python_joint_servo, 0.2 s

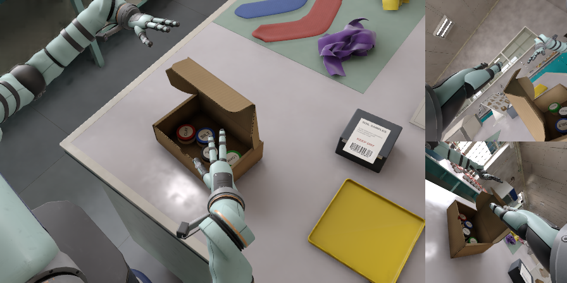R joints 22 42 1 139 86 -85 30, 417 -157 185, 31 33 -89, 63 63 45, 40, tips 58 74 73, 28 121 81, 5 132 81. L joints 50 42 -8 72 151 -88 -38, 568 180 231, 9 -77 -63, -14 61 -78, 42, tips 58 -73 73, 29 -123 78, 5 -132 82. Torso joints 248. Base. Camera 140 -480 924, 37 44 -82, 71 -70 -6
right.servo_j([0.378, 0.737, 0.023, 2.430, 1.506, -1.478, 0.516])
right.gripper.move(0.040)
right.move_thumb(0.058, 0.074, 0.073)
right.move_index(0.028, 0.121, 0.081)
right.move_middle(0.005, 0.132, 0.081)
left.servo_j([0.871, 0.727, -0.141, 1.261, 2.639, -1.540, -0.655])
left.gripper.move(0.042)
left.move_thumb(0.058, -0.073, 0.073)
left.move_index(0.029, -0.123, 0.078)
left.move_middle(0.005, -0.132, 0.082)
torso.move(0.248)
base.move(0.000, 0.000, 0.000)

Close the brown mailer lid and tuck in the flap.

right.servo_j([0.330, 0.732, 0.172, 2.235, 1.802, -1.386, 0.108])
right.move_thumb(0.058, 0.073, 0.073)
right.move_index(0.029, 0.122, 0.078)
left.servo_j([0.870, 0.702, -0.108, 1.253, 2.615, -1.570, -0.633])
left.gripper.move(0.041)
